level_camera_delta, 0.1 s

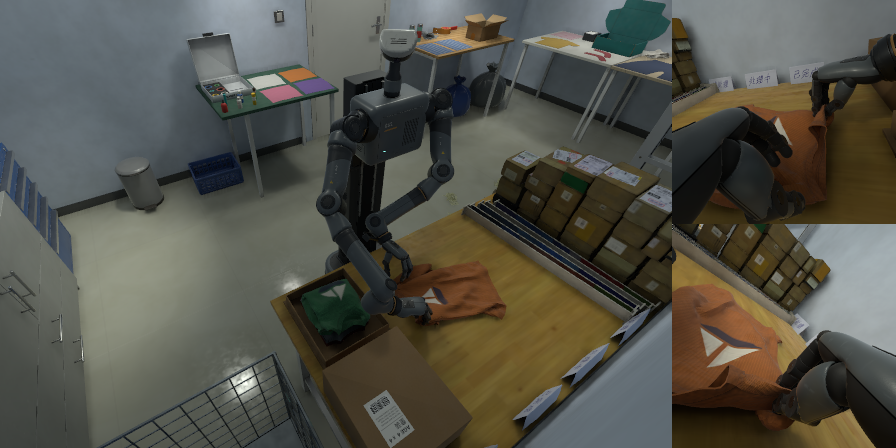R 297 1064 672, 43 90 3, 90 -43 5, 0, tips 15 40 124, 24 52 126, 6 53 125, -13 48 121. L 226 1049 840, -3 86 -51, -87 23 44, 41, tips 17 -18 123, 26 -75 125, 6 -75 124, -15 -74 121. Base. Camera 1103, 0 68 73, 100 0 0

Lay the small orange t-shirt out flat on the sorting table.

R500500500500500500500t506531485i498479490m500490495r500500500 L500487500502502500500t500500500i500500500m500499500r500500500
